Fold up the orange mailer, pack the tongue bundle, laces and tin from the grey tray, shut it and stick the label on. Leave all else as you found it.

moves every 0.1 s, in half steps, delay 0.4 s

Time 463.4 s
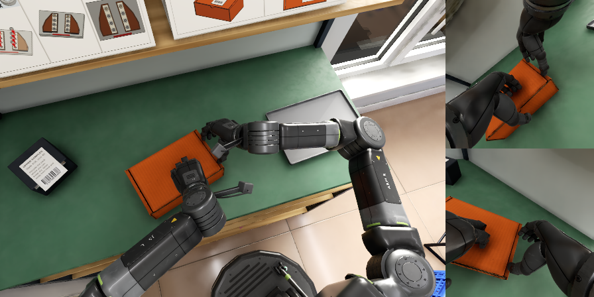C567 R498677323475595483451503587068t516505624i522590625m504587625r487588622l473590609e595658322 L487677298498600506537506407061t515492624i521416625m504414625r487422622l473420609e441621216

Lm501505500
hold
Lm501505501
Lm501504501
L497502499t500503500i500497500m500500501r500497500l500497500
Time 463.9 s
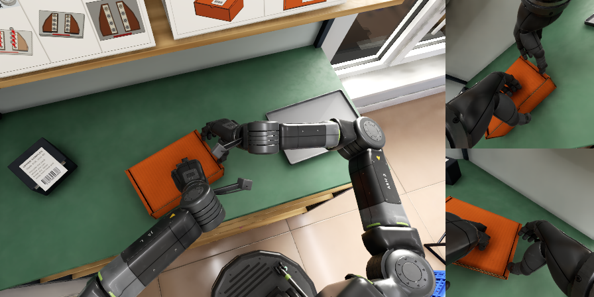C567 R498677323476596483451503587068t516506624i522590625m504587625r487588622l473590609e595658322 L487677298499600502537502407062t515492624i520416625m504414625r487422622l473420609e441621217

L497482499
R496526495t499501501l500501500 L490456497m500499501
R496498499t499500501i499499501m500501500r500502500l500502499 L476430492m500497500r500495500l500495500
R499464503t499498500i499500500m500503500r500503500l500502499e488470502 L457426475r500493500e485472452
R508428504t500497500i499502500l500503499 L438436456t500499500e474478433
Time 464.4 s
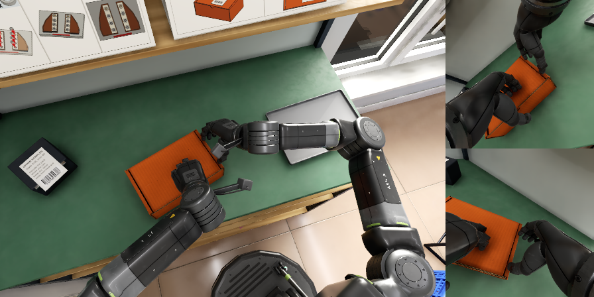C567 R498677323475596483451503587068t516505624i522590625m504587625r487588622l473590609e595658322 L487677298499600501537502407062t515492624i520415625m505416625r487421622l473419609e441621217

R513424502502492499500t500505500i500494500m500494500r500493500l499496500 L429456455505498502500t500493500i501507501m499507500r500508500l500507500e468492429
R511456502504478499500t500511500i500487500m500488500r500488500l499491500 L429476472514494510500t500487500i501513501m499512500r500512500l500512500
R505488509506468498500m500488500r500488500l499488500 L431492491518490515500t500487500i500513500m500512500r500512500
R503500514506464498500t500510500i500490500r500495500l500496500 L432500499521488516500t500488500i500511500m500511500l500504500
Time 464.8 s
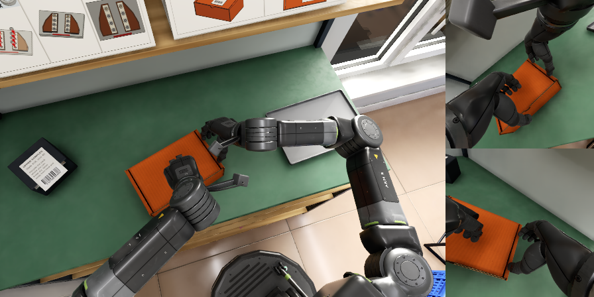C567 R498675324478596482451505587068t515505625i521589626m504588625r487589622l473589609e593656323 L483666296500600500537500407066t515495624i520413625m505414626r487415622l472413609e440617212

R502500512506464500500t500503500m500495500r500495500l500496500 L430502500521488518500t500492500m500506500r500506500l500504500
R503496509506464500500t500503500 L431502497523488517500t500498500m500504500
R503496508506464500500t500499500m500499500 L432502495523488517500t500498500
R503496509506464500500t500504499i500497499m500499499 L432502495522488515500t500498499i500503499m500502499e483522466
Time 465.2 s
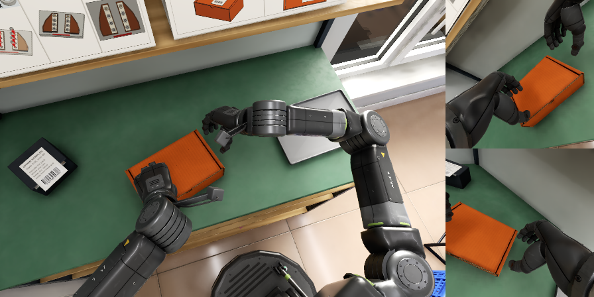C567 R500664325482597482440504580051t515513625i521579625m504580626r487580622l473581609e595651323 L468659290494600508540510409046t515484624i521424626m504423626r487424622l473423609e434616199

R503498509508464499500t500502500i500499500m500499500 L431506497521488516500t500499500i500501500m500501500e487518471
R503498509508464499500t500503500i500499500 L432506499521488518500t500499500
R503498509506462500500t500506499i500498500m500497500 L432508499523488517500i500499500m500499500
R503496509506464500500t500501500i500501500m501500500 L433510496523488517500
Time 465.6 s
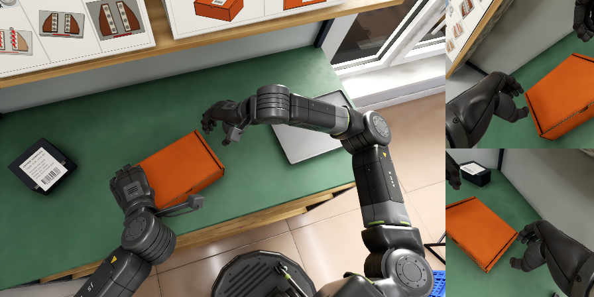C567 R500664328487597482422501562042t515517625i521574625m504575625r487575622l473577609e597652323 L453659291481596523545529416033t515478624i521430626m504430626r487430622l473427609e430620191

R503496509506464498500t500499500m500501500 L433514496523488517500
R503496508508464497500m500501500 L434516498523488517500
R503498509508464499500 L434518498522488515500
R503498509506464500500 L434520498522488515500e493534492
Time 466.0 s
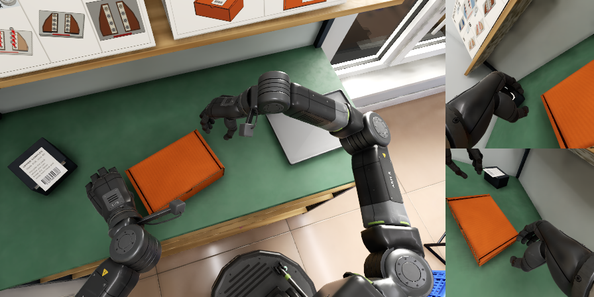C567 R501664330492598484408499540038t515520624i521572625m504574625r487575622l473577609e597653323 L438660291468588535548547426031t515477624i521431625m504431625r487430622l473427609e427625186

R503498509506464500500 L434522500523488517500
R503496509506462500500 L437526501521488518500
R505496509508464497500 L441532502521488518500
R505496507508464497500 L443536501523488517500
